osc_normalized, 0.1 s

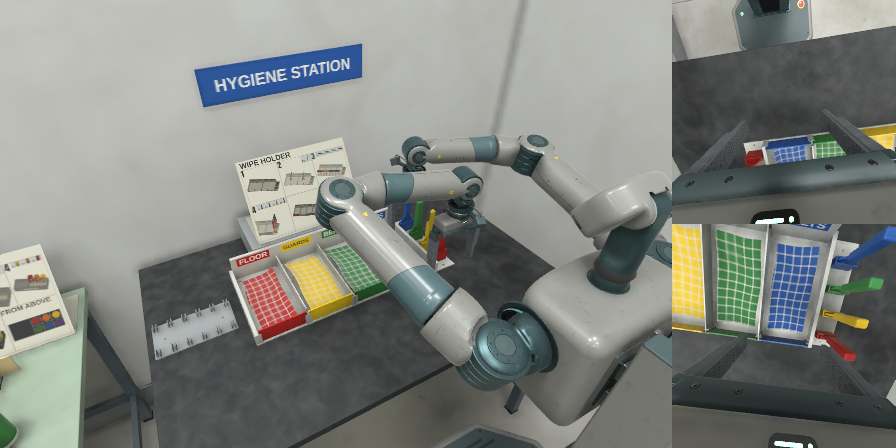R 638 20 212, 0 0 -100, 1 -100 0, 128. L 432 18 212, 0 0 -100, -1 100 0, 128. Base. Camera -192 658 982, 73 -33 -60, -43 -90 -4

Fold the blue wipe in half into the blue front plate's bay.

[-0.003, 0.000, 0.001, 0.000, 0.000, 0.000, -1.00, -0.003, 0.000, 0.001, 0.000, 0.000, 0.000, -1.00, -0.173, 0.000, 0.000]
